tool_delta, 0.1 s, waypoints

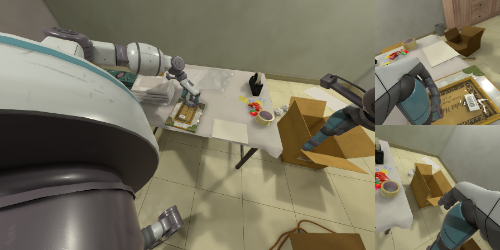R 419 328 209, 0 100 0, 88 0 47, 119, tips 21 -14 152, 30 130 154, 6 130 155. L 16 563 584, -9 96 -26, -95 0 33, 0, tips 24 -48 133, 28 -64 135, 9 -55 79. Camera 610, 0 79 61, 100 0 0

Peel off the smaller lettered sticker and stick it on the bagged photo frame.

R500500500 L500500501500500500501t500497498i500503499m500500503
